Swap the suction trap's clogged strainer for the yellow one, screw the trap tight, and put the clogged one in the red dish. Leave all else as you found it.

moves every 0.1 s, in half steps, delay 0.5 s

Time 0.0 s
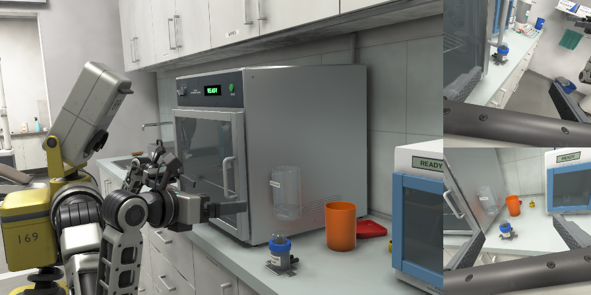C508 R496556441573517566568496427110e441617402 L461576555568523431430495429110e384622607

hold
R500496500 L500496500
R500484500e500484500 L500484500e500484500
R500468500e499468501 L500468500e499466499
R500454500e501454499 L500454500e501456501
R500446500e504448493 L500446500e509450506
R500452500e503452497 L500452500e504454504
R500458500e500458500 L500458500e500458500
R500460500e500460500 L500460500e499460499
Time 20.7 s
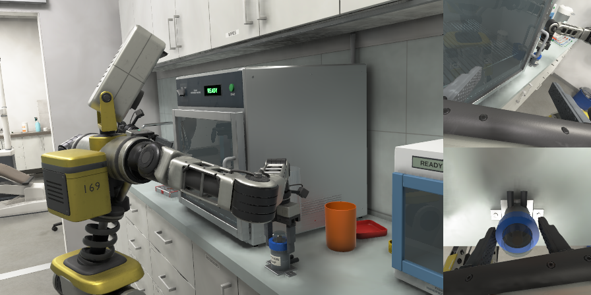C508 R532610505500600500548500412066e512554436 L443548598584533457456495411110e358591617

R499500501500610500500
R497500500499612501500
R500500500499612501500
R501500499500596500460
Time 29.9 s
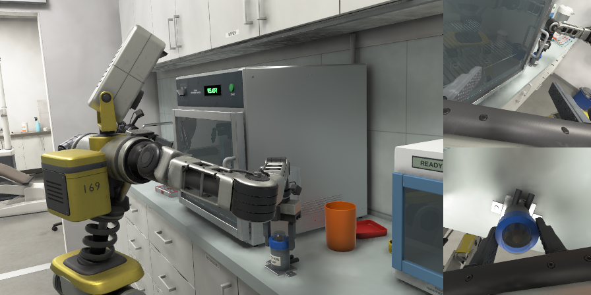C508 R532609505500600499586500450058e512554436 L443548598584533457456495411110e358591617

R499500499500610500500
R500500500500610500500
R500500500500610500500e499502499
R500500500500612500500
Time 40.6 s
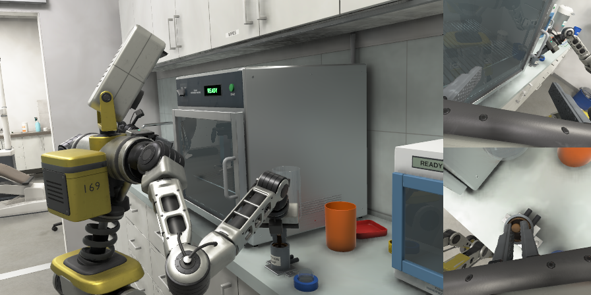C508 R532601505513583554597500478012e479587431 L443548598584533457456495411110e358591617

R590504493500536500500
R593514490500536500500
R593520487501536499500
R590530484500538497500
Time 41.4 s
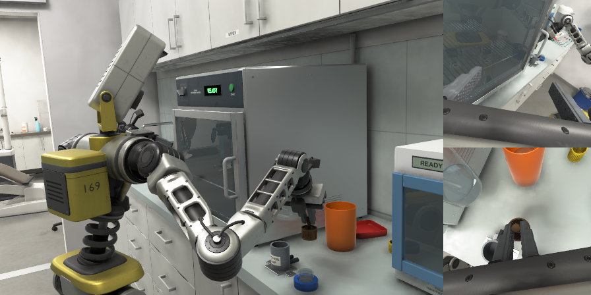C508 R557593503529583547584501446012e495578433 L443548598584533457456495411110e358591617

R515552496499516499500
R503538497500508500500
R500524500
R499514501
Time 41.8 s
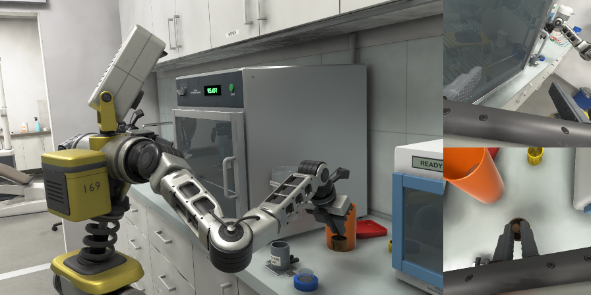C508 R575602500541583537566501425012e500576435 L443548598584533457456495411110e358591617

hold
hold
R499500499500500500500
hold
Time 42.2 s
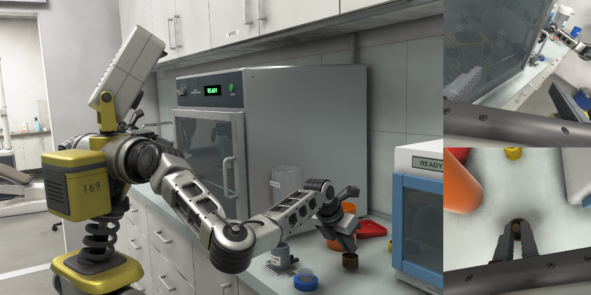C508 R578612499545583532558500419012e499578435 L443548598584533457456495411110e358591617

hold
R500500500500500500530
hold
hold
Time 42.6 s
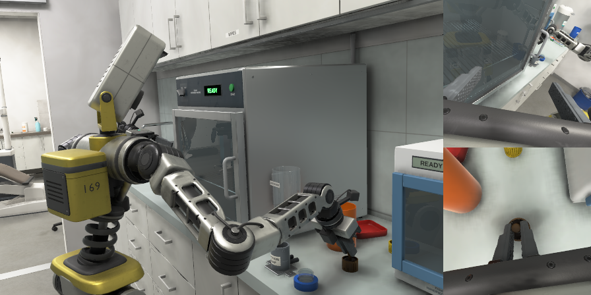C508 R578613499545583532558500419012e498579435 L443548598584533457456495411110e358591617

hold
R500496500
R500478500
R503458503500502500500
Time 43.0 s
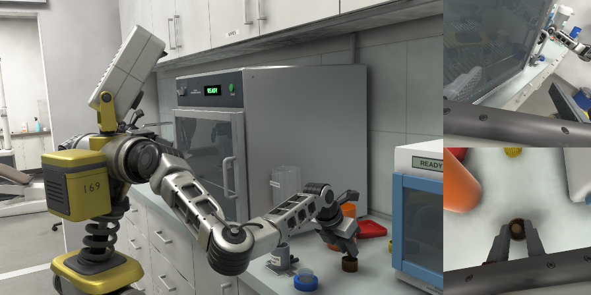C508 R578613499545583532558500419042e498579435 L443548598584533457456495411110e358591617

R516458510499506501500
R530470515499512504500
R539480521499516504500
R544484523499518504500
R546486525499518504500
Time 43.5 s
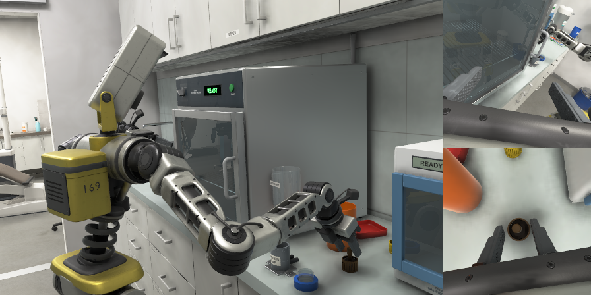C508 R578610499545583532558500419042e500577435 L443548598584533457456495411110e358591617

R544488521499518504500
R543490519499518504500e535504548
R543490522499516504500
R543490525499516504500
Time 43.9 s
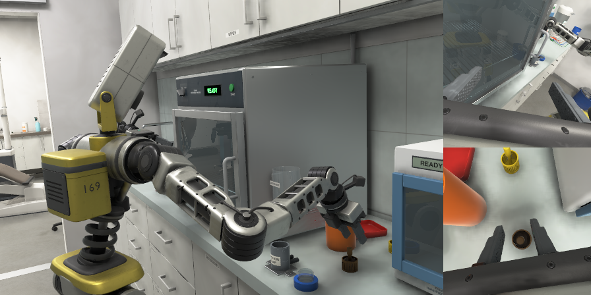C508 R585604503546585527550500413042e510568439 L443548598584533457456495411110e358591617

R551490530499520504500
R566494539499526504500
R571504547497528506500
R567518548497530506500
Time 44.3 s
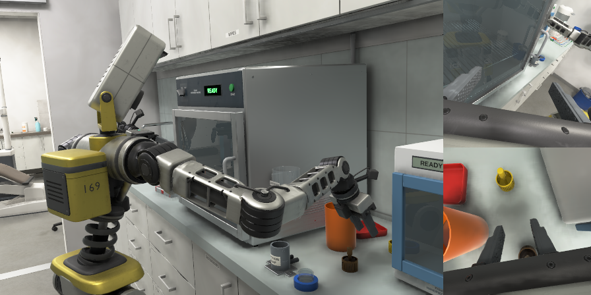C508 R594601507546587519537501407042e518567449 L443548598584533457456495411110e358591617

R554524542499526504500
R537526528499520501500
R520522514499512501500e506480542
R509512506500506500500
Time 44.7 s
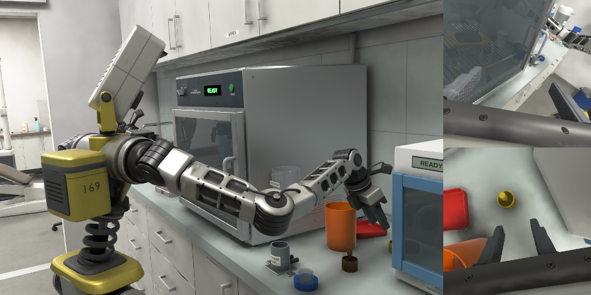C508 R607600514545589511521501402042e526569471 L443548598584533457456495410110e358591617

hold
hold
hold
R506520497
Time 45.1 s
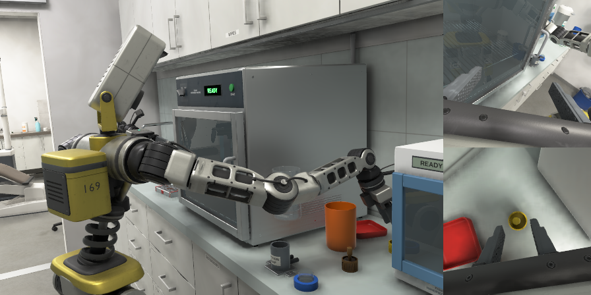C508 R617605521542591502504500400042e530564489 L443548598584533457456495410110e358591617

R510536496
R507534498
R503522500
R500512500
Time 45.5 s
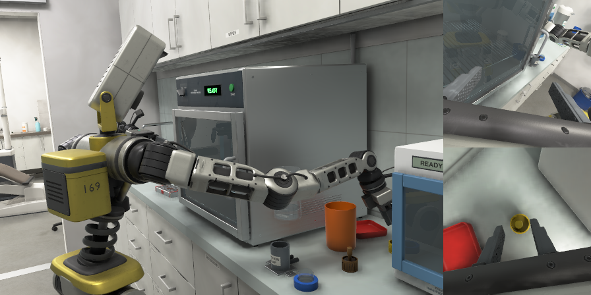C508 R618606522542591501503500400042e530564490 L443548598584533457456495411110e358591617

hold
hold
R500498500500500500460
R500500500500500500460
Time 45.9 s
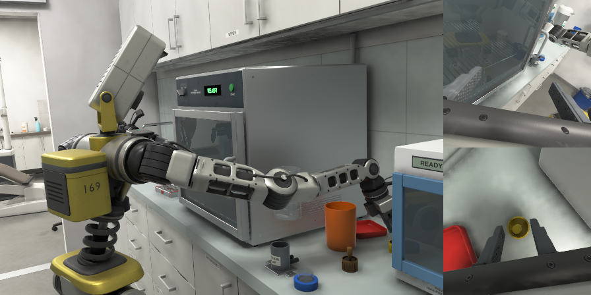C508 R619613521542591501503500400042e530565492 L443548598584533457456495411110e358591618

R500500500500500500460
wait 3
R500500500500500500478
hold
R500496500
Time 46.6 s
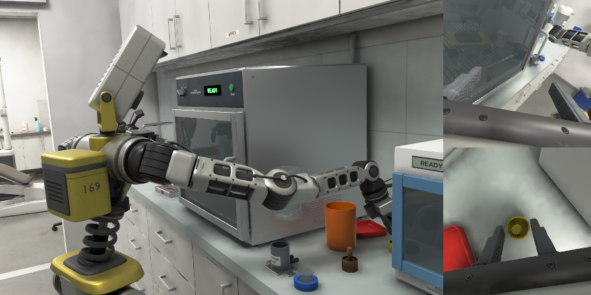C508 R619613521542591501503500400042e530565492 L443548598584533457456495411110e358591618

R500482500
R500470500
R500470500
R500476500
hold
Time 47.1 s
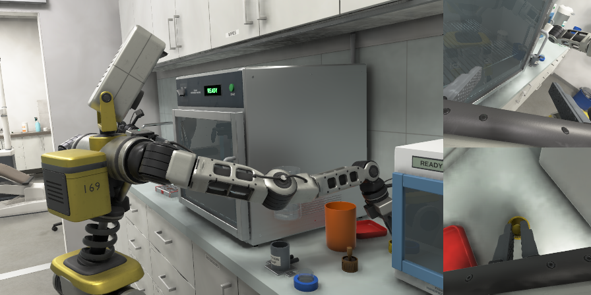C508 R619613521542591501503500400012e530565492 L443548598584533457456495411110e358591618

hold
R500500500
hold
hold
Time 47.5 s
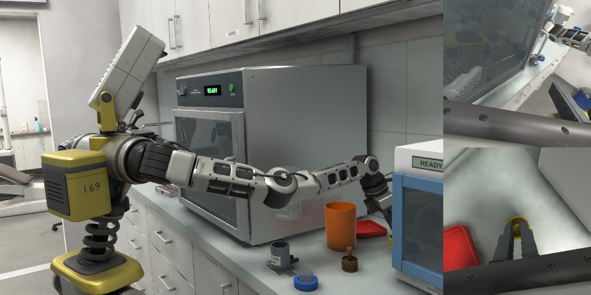C508 R619608521542591501503500400012e530563491 L443548598584533457456495411110e358591618

hold
R486474489500490497500
R473448479500480497500
R466442469500476497500
R463452469500476497500
R449470473500476497500
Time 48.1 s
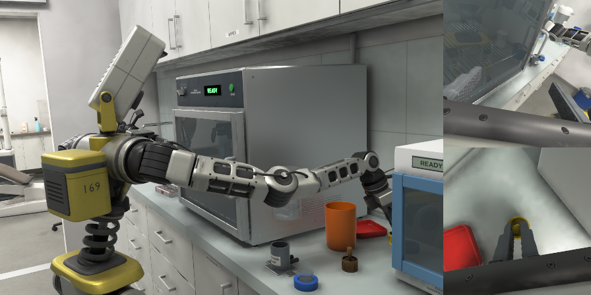C508 R619607521542591501503500400012e530563491 L443548598584533457456495411110e358591618

R432484476500474497500
R413490480499468499500
R404492485499466499500
R409494487499468499500
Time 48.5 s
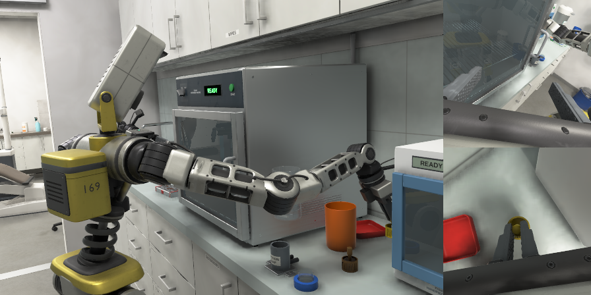C508 R613597516544590507516500401012e529565474 L443548598584533457456495411110e358591617

R419496491499470499500
R424496496499470501500
R419496497499470501500e464340460
R415496496499470501500
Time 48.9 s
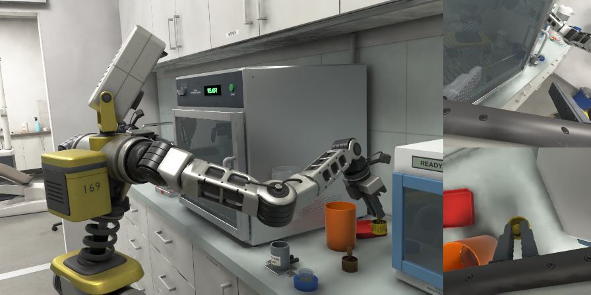C508 R597593512544588516537498407012e522561452 L443548598584533457455495411110e358591617

R414498489500468503500
R409498487499466504500
R409498490499464504500
R408498492499464504500
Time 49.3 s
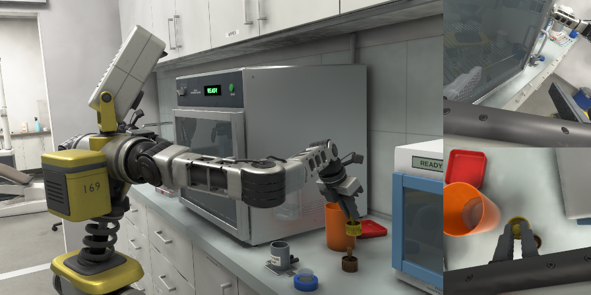C508 R580592510540588524557496418012e514535438 L443548598584533457455495411110e358591617

R411500492499464504500
R414502491499466504500
R421504493499468504500
R433506494500472503500
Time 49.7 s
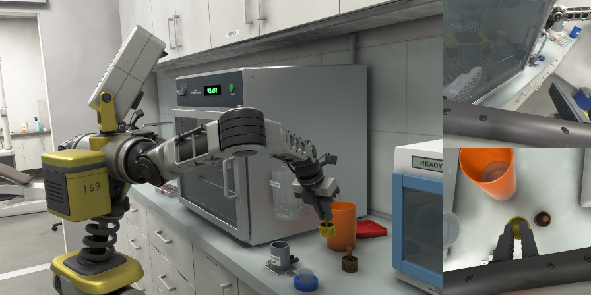C508 R560592508532589532575496434012e503516434 L443548598584533457456495411110e358591617

R455508495500480503500
R475508498500488503500
R489506500
hold
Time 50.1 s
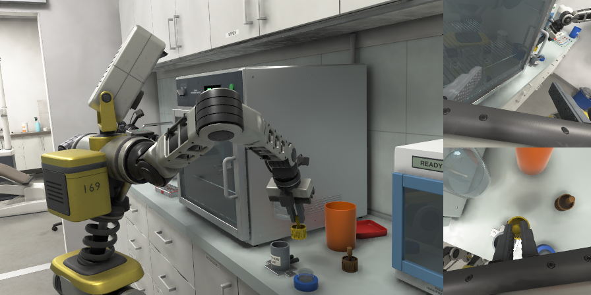C508 R541592506521590538590498456012e494510430 L443548598584533457456495411110e358591617

R500500500
R500500500
R500502500
R501508499
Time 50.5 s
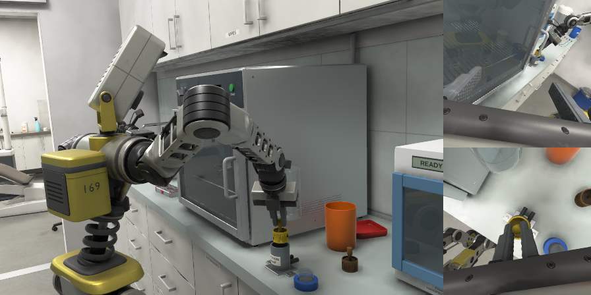C508 R532593506514591540595500468012e491510429 L443548598584533457456495411110e358591617

R501516499500498500500
R500520500
R500520500
R500512500
hold
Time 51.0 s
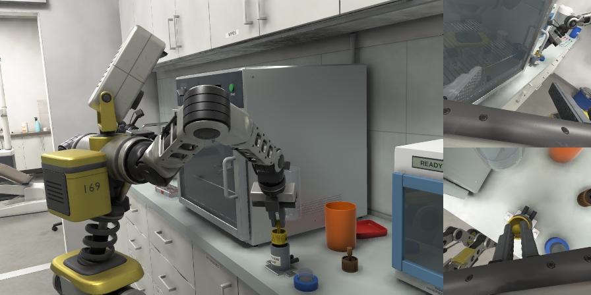C508 R532594506514591540595500468012e491510429 L443548598584533457456495411110e358591618

hold
hold
hold
hold
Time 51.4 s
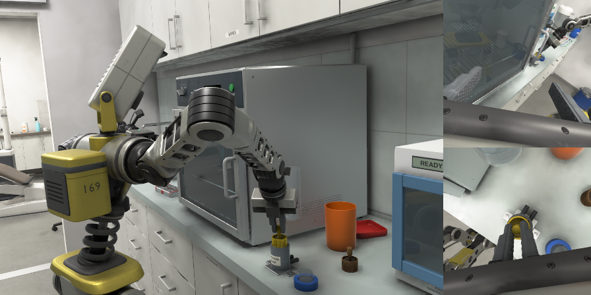C508 R532598506513591540595500469012e493511430 L443548598584533457456495411110e358591618

hold
R501498501
hold
R500500500
hold
R500510500
R500530500
R500538500
R500532500
R500520500
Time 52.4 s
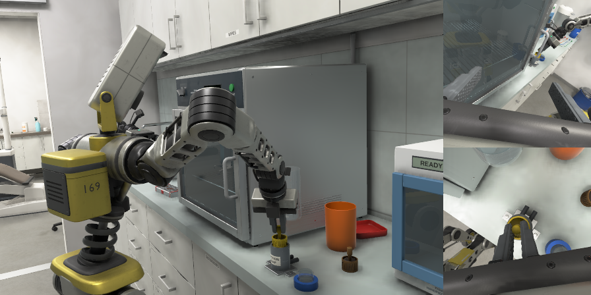C508 R532598506513591540595500469012e493511430 L443548598584533457456495411110e358591617

hold
hold
hold
R500502500500500500530
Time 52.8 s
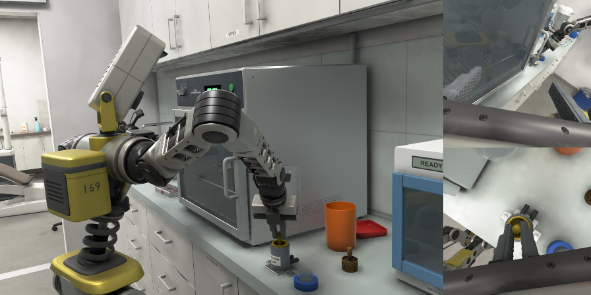C508 R532604506513591540595500469012e497513431 L443548598584533457456495411110e358591617

hold
hold
hold
R500486500
R500462500
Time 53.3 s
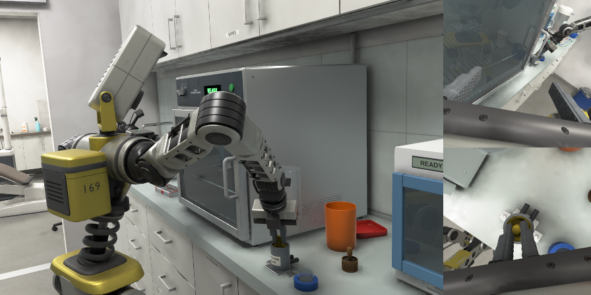C508 R532605506514590540595500469012e498514431 L443548598584533457456495411110e358591617

R506454494496502501500
R512468484493504504500
R529486467486506506518
R546498447478510509500
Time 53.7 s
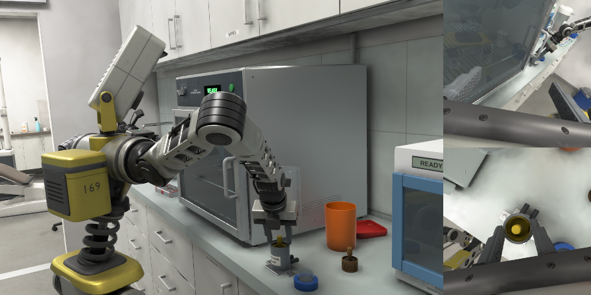C508 R532605506513591540595500469042e497513431 L443548598584533457456495411110e358591617

R547512431473512513500
R538528423471514513500
R524544426472516512500
R513556435472516512500
